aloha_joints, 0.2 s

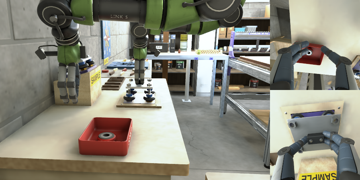R joints -28 16 74 -38 -96 -82, 525 -55 93, -1 3 -100, -31 95 3, 37, tips 0 -25 144, 12 29 146, -12 29 146. L joints 25 19 75 40 -94 90, 562 367 125, 0 0 -100, 38 -93 0, 32, tips 0 25 145, 12 -25 146, -12 -25 147. Torso joints 829. Base. Camera 176 871 291, 36 -90 -24, -93 -37 0
[0.437, 0.324, 1.306, 0.704, -1.648, 1.568, 0.26, 0.000, 0.025, 0.145, 0.012, -0.025, 0.146, -0.012, -0.025, 0.147, -0.488, 0.271, 1.292, -0.656, -1.671, -1.427, 0.29, 0.000, -0.025, 0.144, 0.012, 0.029, 0.146, -0.012, 0.029, 0.146, 0.829, 0.000, 0.000, 0.000]

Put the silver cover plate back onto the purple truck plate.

[0.437, 0.323, 1.307, 0.704, -1.648, 1.567, 0.26, 0.000, 0.025, 0.145, 0.012, -0.025, 0.146, -0.012, -0.025, 0.146, -0.484, 0.268, 1.300, -0.656, -1.672, -1.433, 0.18, 0.000, 0.009, 0.127, 0.012, -0.002, 0.135, -0.012, -0.001, 0.136, 0.829, 0.000, 0.000, 0.000]
